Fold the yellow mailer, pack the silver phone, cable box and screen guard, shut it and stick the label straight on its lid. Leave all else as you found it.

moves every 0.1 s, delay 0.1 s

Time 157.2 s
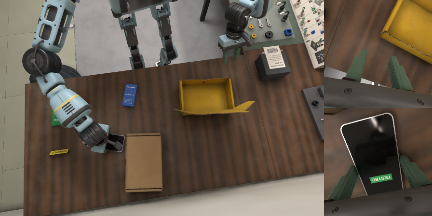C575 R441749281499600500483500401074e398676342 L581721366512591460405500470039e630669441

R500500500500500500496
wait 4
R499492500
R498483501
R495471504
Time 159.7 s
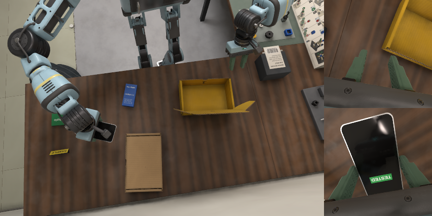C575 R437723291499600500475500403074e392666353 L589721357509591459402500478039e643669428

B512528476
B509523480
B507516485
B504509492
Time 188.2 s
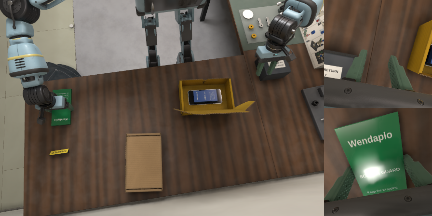C575 R387749319500600500400500493087e380663389 L615718349505591458401500487039e663659429

R500476500
R501466500
R503460500500499500500
R507459501500498500500 L500500500
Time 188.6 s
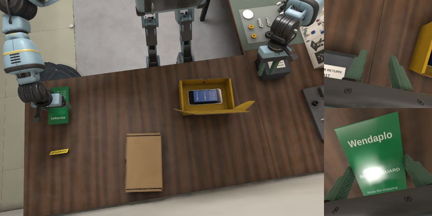C575 R387740319500600500400500493087e378659391 L617718350505591458401500487039e663658431

R517465502500496499500
R529474504500493499500
R542485506500489500500
R553493507500486500500
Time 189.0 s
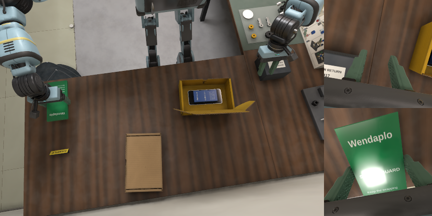C575 R394725320501600500401501486087e377654394 L617718350505591458401500487039e663658431

R559498508501485500500
R561499508501484500500
R562500508500484499500e510511479
R562500509500484499500
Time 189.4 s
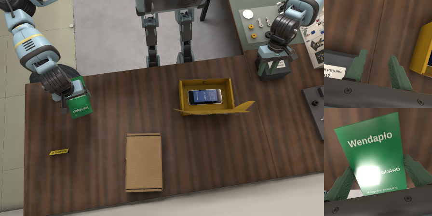C575 R418723324500600500407500465087e379658389 L617718350505591458401500487039e663658431

R562500509500484500500
R562500509500484500500
R562500509500484499500
R562500509501484499500
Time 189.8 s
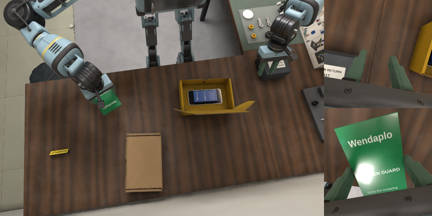C575 R445723328500600499418500443087e386665377 L617718350505591458401500487039e663658431

R562500509501484500500e535516464
R561500509500484500500
R561500509500484500500
R562501510500484499500
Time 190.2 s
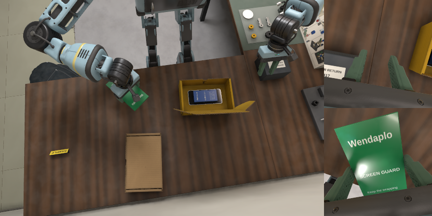C575 R472723331500600500434500425087e401672362 L617718350505591458401500487039e663658431

R562500509500484499500
R561500509500484500500
R561499509500484500500e556504477
R561499509500484500500e557501481
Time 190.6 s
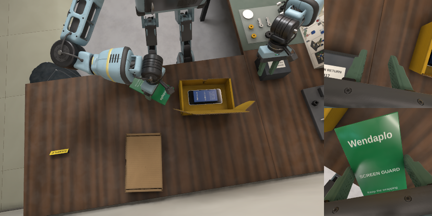C575 R498723335500600500454500411087e423678349 L617718350505591458401500487039e663658431

R561500509500485499500e558500486
R561500510500485499500
R561500510499484499500
R561500509499484500500
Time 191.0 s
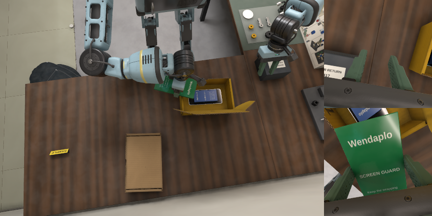C575 R525723339500600500476500403087e449678343 L617718350505591458401500487039e663658431

R557500508500485500500
R551499508500486499500
R539499506499490499500
R527500504499493499500
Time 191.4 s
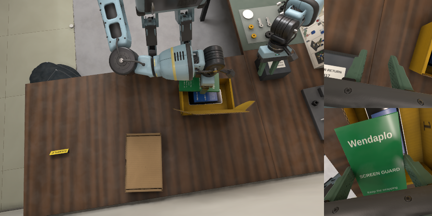C575 R550723342500600500499500400087e473676344 L617718350505591458401500487039e663658431

R514500501
R504500500
R500500500500500500500
R499500500
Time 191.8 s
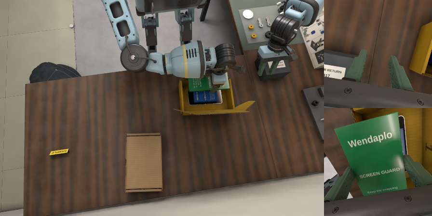C575 R557723343500600500505500400087e481675345 L617718350505591458401500487039e663658431

R499500498
R500502490
R501506482
R501511479
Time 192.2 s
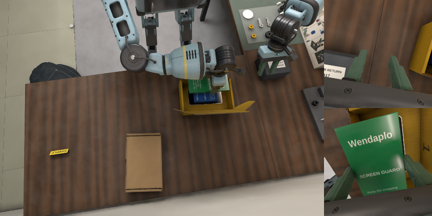C575 R557724341500600500506500400087e481675345 L617718350505591458401500487039e663658431

R501515480
R501522486
R501528494e502508504
R500528499
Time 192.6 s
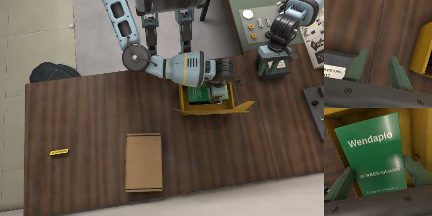C575 R558732333500600500505500400087e482677346 L617718350505591458401500487039e663658431

R500522500
R500513500
R500504500
hold
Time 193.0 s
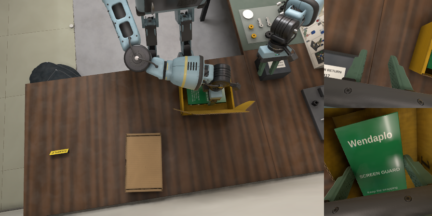C575 R558740333500600500505500400087e482680348 L617718350505591458401500487039e663658431

hold
hold
R500502500
R500504500
R500505500
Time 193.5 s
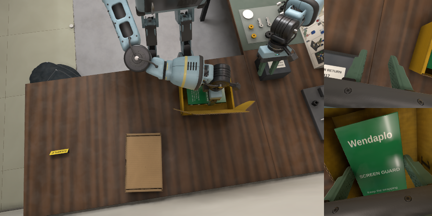C575 R558740333500600500505500400087e482680348 L617718350505591458401500487039e663658431

R500504500
R500505500
R500505500
R500505500
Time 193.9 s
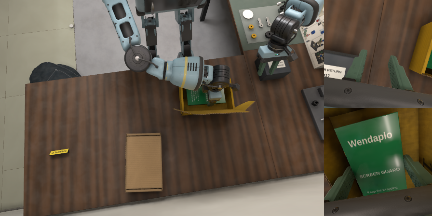C575 R558742333500600500506500400087e482681348 L617718350505591458401500487039e663658431

R500500500
hold
hold
hold
